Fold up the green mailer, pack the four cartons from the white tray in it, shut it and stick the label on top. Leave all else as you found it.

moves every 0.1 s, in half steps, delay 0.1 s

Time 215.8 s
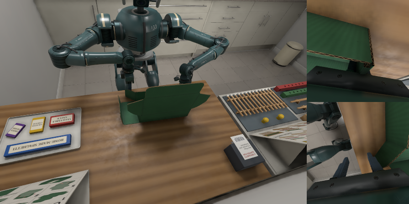C551 R478673416499600500524501403056e407611395 L563677390510591460597500523010e614614461

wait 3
R501502497
R503502496
hold
hold
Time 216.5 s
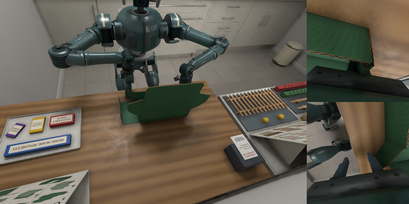C551 R479673415500600500524500403056e407611395 L563677390510591460597500523010e614614461

hold
R498500471500502500500
R497500445500504500500e482492508
R495500429 Le500504500
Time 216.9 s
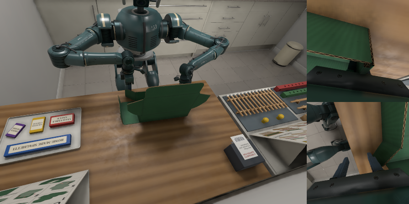C551 R478673410500600500522500402056e405610395 L563677390510591460597500523010e614614461

R497500429
R509500431
R527502437
R548500450
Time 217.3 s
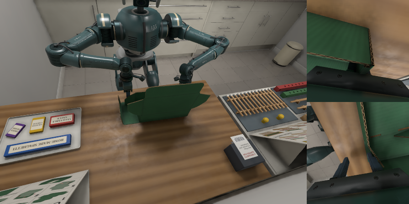C551 R480673396500600501522501402055e405610395 L563677390510591460597500524010e614614461

R560500469500500500494
R565500489
R562500504500500500480
R552500512
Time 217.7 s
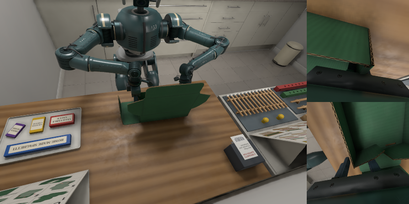C551 R493673392499600501522501402041e418610391 L563677390510591460597500524010e614614461

R543500515499500498481
R530502517
R519502517
R509502509
